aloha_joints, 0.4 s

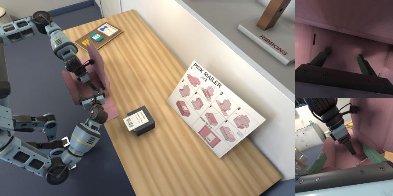R joints 51 33 -25 105 -75 64 -59, 472 -83 844, 4 97 -23, 100 -6 -7, 110. L joints 120 16 -106 100 -108 74 -89, 501 28 777, 22 1 -97, 3 -100 0, 84. Torso joints 349. Base. Camera 482 -763 1694, 26 48 -84, 88 -47 0
[2.092, 0.282, -1.852, 1.752, -1.878, 1.290, -1.561, 0.76, 0.892, 0.571, -0.435, 1.835, -1.313, 1.123, -1.021, 1.00, 0.349, 0.000, 0.000, 0.000]

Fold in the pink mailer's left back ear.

[2.072, 0.262, -1.873, 1.723, -1.887, 1.287, -1.567, 0.77, 0.852, 0.536, -0.432, 1.827, -1.429, 1.006, -1.158, 0.63, 0.348, 0.000, 0.000, 0.000]
